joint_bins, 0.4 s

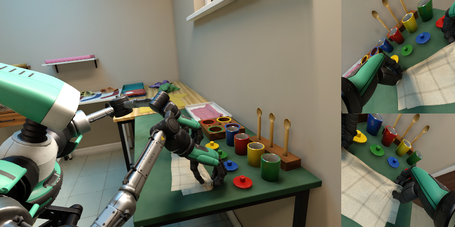R joints 116 43 -74 103 59 -83 57, 670 -123 795, 4 1 -100, 100 1 4, 23, tips 16 29 123, 21 66 125, 4 67 125, -13 64 121, -28 67 110. L joints 125 32 -82 95 64 -83 62, 675 62 812, 1 0 -100, -100 0 -1, 0, tips 16 -43 123, 22 -55 125, 4 -53 124, -13 -51 122, -28 -52 109. Torso joints 29. Base. Camera 520 -627 1189, 11 94 -31, 98 -15 -11

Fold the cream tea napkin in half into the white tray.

128 127 128 126 127 129 127 0 129 133 127 127 123 127 128 124 127 128 125 128 128 125 128 128 128 128 128 128 128 128 0 128 128 128 128 128 128 128 128 128 128 128 128 128 128 128 128 128 128 128
